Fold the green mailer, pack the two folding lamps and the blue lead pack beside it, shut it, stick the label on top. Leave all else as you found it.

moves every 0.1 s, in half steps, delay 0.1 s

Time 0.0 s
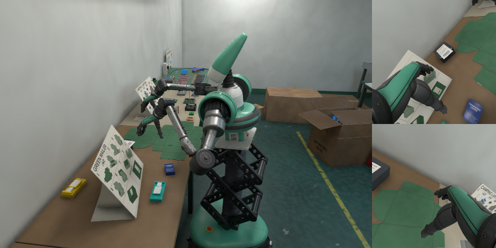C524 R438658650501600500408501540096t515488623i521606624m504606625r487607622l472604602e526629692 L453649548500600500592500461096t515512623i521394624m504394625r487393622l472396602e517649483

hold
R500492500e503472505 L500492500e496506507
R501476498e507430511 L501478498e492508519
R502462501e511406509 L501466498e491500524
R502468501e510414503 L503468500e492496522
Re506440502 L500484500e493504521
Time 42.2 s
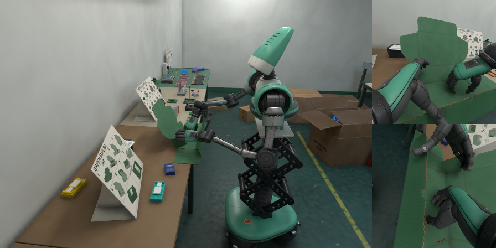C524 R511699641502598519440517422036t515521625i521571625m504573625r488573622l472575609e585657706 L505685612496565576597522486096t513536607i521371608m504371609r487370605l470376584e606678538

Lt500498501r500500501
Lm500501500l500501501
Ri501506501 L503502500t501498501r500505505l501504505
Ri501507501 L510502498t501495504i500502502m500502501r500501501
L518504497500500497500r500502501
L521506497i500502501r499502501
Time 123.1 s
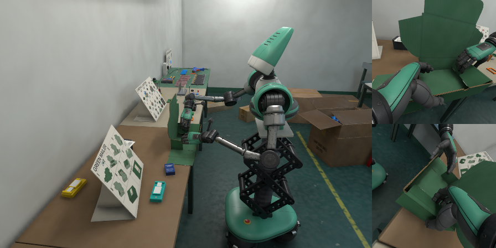C524 R502691656489599502489501401055t515512625i521582626m504581625r488582622l473584609e583653708 L511686607500566575599513489086t515493624i521394622m504391623r488384617l472391598e607673526

R496506499503500500500t500505500r500495500l500495500 Lr498498500
R491510498508502499500l500495500
R491510498511502499500t500505500m499500500r500495500l500495500
R493510502514502499500t500507499i500496499m500498499l500498500
R497510503514502499500
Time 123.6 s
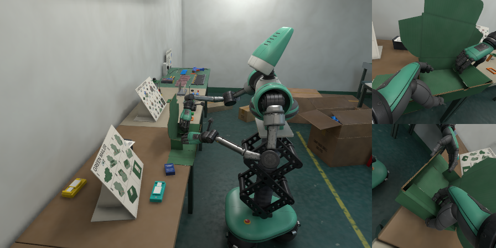C524 R501692657490599509488508401050t515516625i521581626m504581625r488576622l473577609e581653707 L511686606500566575599513489085t515493624i521394622m504391623r489383618l472391598e607673526

R498510506511502499500t500506499i500495499m500497499l500499500
R499510504511502499500t500506499i499495500m500497500r500499500 Lr498500500
R498510506511502499500t500507499i499494500m500497500r500498500l500498500
R499508507m500497500
R499506507t500507499i500494499m500497500r500498500l500498500
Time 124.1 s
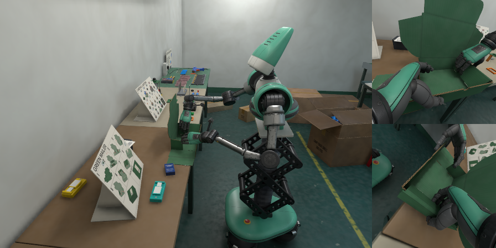C524 R501694658491598518487517402040t515522623i521577625m504576625r488574622l473576609e580652706 L511686606500566575599513489085t515493624i521394622m504391623r489383618l472391598e607673526

R501502508497500500500t500508499i500493499m500496500r500497500l500498500
R501500508i500492499l500498500
R501500508497498500500t501508499i500492499m500496499r500498500l500497500
R501502508497498500500t501508499i500492499m500495499r500498500l500497500
R501502508496500499500t501508499i500492499r500497500l500497500
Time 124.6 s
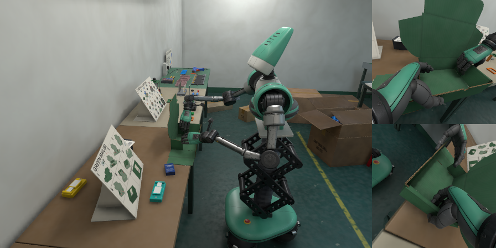C524 R501695660491598516488515402027t515529623i521572625m504571624r488570622l473572609e581652708 L511686606500566575599513489086t515493624i521394622m504391623r489383618l472391598e607673526

R499500507496500499500t501509498i500491499m500496500l500497500
R499498507497500500500t501509498i500490499m500495500r500497500l500497500
R499498504497500500500t500510498i500490498r500497500l500497500
R500498503497500500500t500511497i499488497m500495499r500496500l500497500 L500502500
R500498500497500500500t501514496i499487497m500494499r500496500l500497500
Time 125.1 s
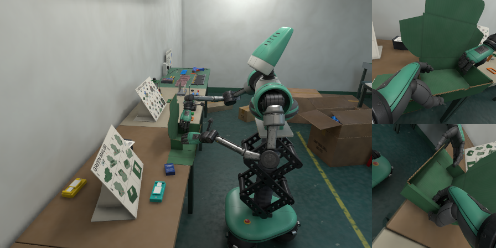C524 R502695661491599513488511401020t515533623i521568625m504568625r488566622l473567609e582652708 L511686606500566575599513489085t515493624i521394622m504391623r489383618l472391598e607673526

R500498500497498500500t501515495i499486496m500493498r500496499l500497500
R499498502496498502500t501517494m500493498r500495498
Rt501519494i500486496m500493498l500498500
Rt502519493
R498500499t502520493i500486496m500493498
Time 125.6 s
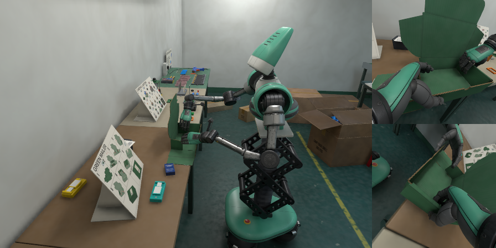C524 R501694662490599510488509401015t515534623i521565625m504564624r487562621l473564609e583653709 L511687607500566575599512489085t515493624i521394622m504391623r489383618l472391598e607673526

Rt502521492i499486496m501493498l500499500
Rt502522492
Rt502522491i499486495m500493497l500498500
Rt502522491i500485495m500492497r500498500l500498500
Ri500485495m500492497l500498500
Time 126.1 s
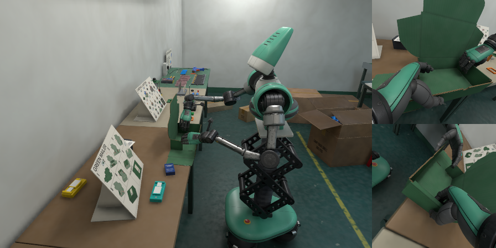C524 R501694661490599510488509401005t515541621i520561624m504561624r488561621l473562609e583653709 L511687607500566575599512489085t515493624i521394622m504391623r488383618l472391598e607673526

Ri500486495m500492497l500498500
R500500500496500499500i499486495r500498499
R500500503486500501500t502519492m501492497r500497499l500498500
R502500504479500503500i500486495m501492497
R502498504476500504500
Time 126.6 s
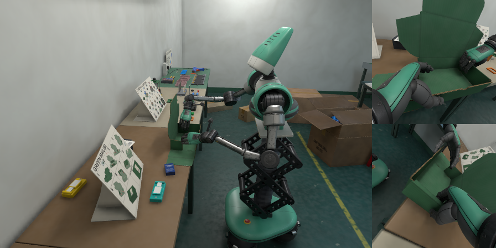C524 R501695661489599502488501401004t515541622i520560624m504560624r487560621l473559609e584654709 L511687606500566575599512489085t515493624i521394622m504391623r488383618l472391598e607673526

R500498503
R498500499508500499500t503520492i499485495m500491496l500498500
R498500496525500498500
R499498494532500496500
R501500493531502494500
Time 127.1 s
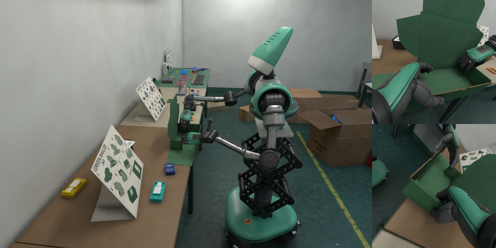C524 R501695661490599510489509401004t515540623i521560625m504559624r487559621l473558609e583653709 L511687606500566575599512489085t515493624i521394622m504391623r488383618l472391598e607673526

R499500494532502496500t502522490i499484493m501490495l500498500
R500500497523500498500
R502498501502500501500 Lr498501500
R502498504483500502500
R501500506476500504500i499486495m500491497 Lr498500500
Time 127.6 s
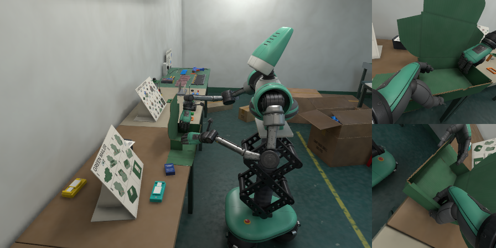C524 R501694661492598519488518402004t515539623i522559625m505558624r487558620l473556609e581651707 L511687606500566575599512489085t515493624i521394622m504391623r488384618l472391598e607673526

R499500504480500502500
R500500503489500501500 Lr499499500
R500498500
hold
Lr498500500
hold
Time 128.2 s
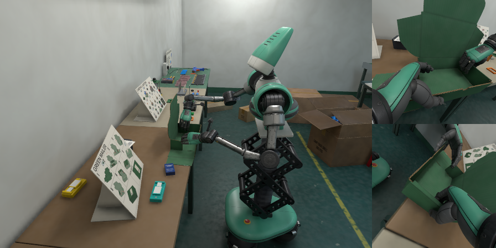C524 R501694661490599510488509401004t515540623i522559625m504558625r487558620l473556609e583653709 L511687606500566575599512489085t515493624i521394622m504391623r488383618l472391598e607673526

L500498500t500498500i500494499m500499501r499509503l500503503
Rt502522490m500490495r501498500 L506484499i500500502m500505503r499515504l500507505
L512468502498500499500i500507503m500510502r499517503l500510506
L522454523489500494500i500513503m500511501l500509505
L532450550477500487500i500510501m500511500r500510500
Ri498486494r500497499l501499499 L538450573467502483500i500509500m500513500r500512500
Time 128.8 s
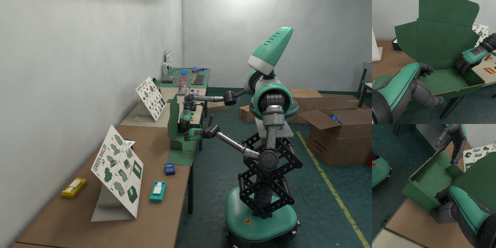C524 R501694661490599510488509401004t515539623i522559625m504558624r488558621l473556609e583653708 L515679611503572570599506488073t515491624i521403625m504403625r487403621l472402605e604674528

L539454584457504486500i500511500m500513500r500512500l500501501
L532466586450512500500t500495500i500501501m500499501r500502500l501504502
L525480583446522518500t501485499i500503501m500497500l501506503
L522490580444528527500t500501500i500504500m500503500r500502500l500501500
L523492579446530528500i500505499m500505499l500503501
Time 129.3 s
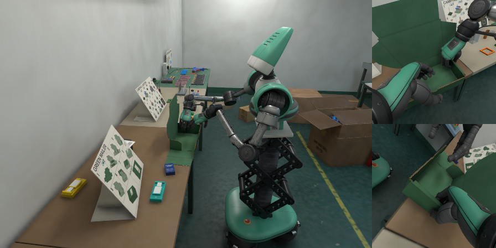C524 R501694661490599510488509401004t515539623i520559625m503558624r488557621l474556609e582653708 L523672631504595532597505474057t515483624i521412626m504410625r487411621l473407608e579672544

Rt502522491m501490495r500497499l499501500 L520496576451526525500i500501499m500505500l500506501
L515504572461522519500i500502500l500507502
L507514563477514512500
L501522555
L498526550
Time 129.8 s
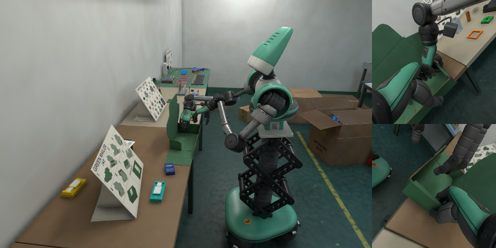C524 R501694661490599510488509401004t515539623i520559625m504558624r488557621l473557609e582653708 L526674648492600504590509458060t515491624i521416626m504415625r487415621l472413609e568667561

L497524547
L497516532
L500506513500500500500
Rt501522491m501489494
hold
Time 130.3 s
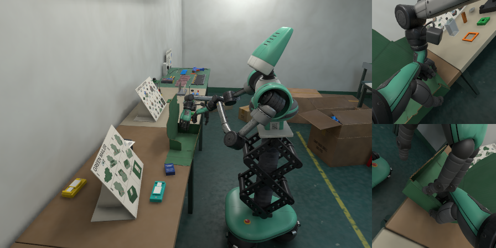C524 R501694661490599510488509401004t515539623i520559625m504558624r488557621l473557609e582653708 L525678655492600504590509457060t515491624i521416626m504415625r487415621l472413609e568667566

hold
L499506502
L496514505500502500500
L496518505500504500500
L499518502
